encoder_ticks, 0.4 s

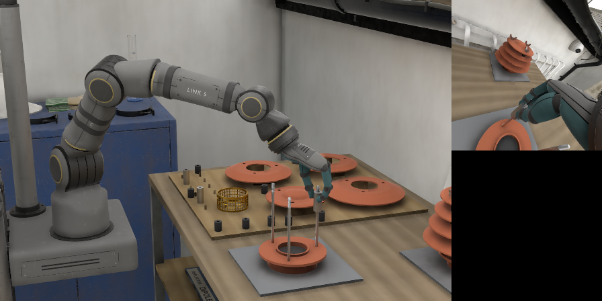R joints 68 29 35 77 -18 39 21, 498 -364 150, 17 12 -98, 64 -77 2, 8, tips 13 30 106, 19 52 107, 3 49 106. Torso joints 473. Base. Camera -35 -1578 628, 26 92 -28, 96 -28 -1
2824,2381,2445,2927,1842,2490,2289,8,13,30,106,19,52,107,3,49,106,473,0,0,2048

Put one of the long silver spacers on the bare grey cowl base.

2903,2450,2494,3020,1894,2351,2244,0,8,27,104,18,48,106,4,43,103,473,0,0,2048
